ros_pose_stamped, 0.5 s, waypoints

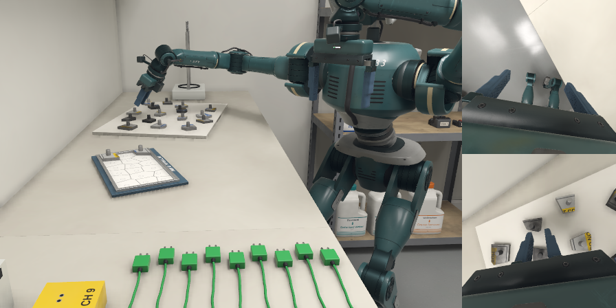R 346 -746 83, 21 -51 -83, -92 -39 0, 24. L 481 129 225, 0 0 -100, 0 -100 0, 110. Base. Camera 1292 534 391, -72 -62 -31, -66 75 0
right_pose: {position: {x: 0.3458, y: -0.7455, z: 0.0830}, orientation: {x: 0.798, y: -0.528, z: 0.240, w: 0.160}}
right_gripper: {position: 0.0239}
left_pose: {position: {x: 0.4805, y: 0.1294, z: 0.2251}, orientation: {x: 1.000, y: 0.000, z: 0.000, w: 0.000}}
left_gripper: {position: 0.1100}
base: {forward: 0.0000, left: 0.0000, turn_left: 0.000}

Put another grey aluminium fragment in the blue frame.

right_pose: {position: {x: 0.1893, y: -0.8818, z: 0.0817}, orientation: {x: 0.735, y: -0.593, z: 0.253, w: 0.208}}
left_pose: {position: {x: 0.4806, y: 0.1292, z: 0.2257}, orientation: {x: 1.000, y: 0.000, z: 0.000, w: 0.000}}
base: {forward: -0.0002, left: 0.0001, turn_left: 0.000}
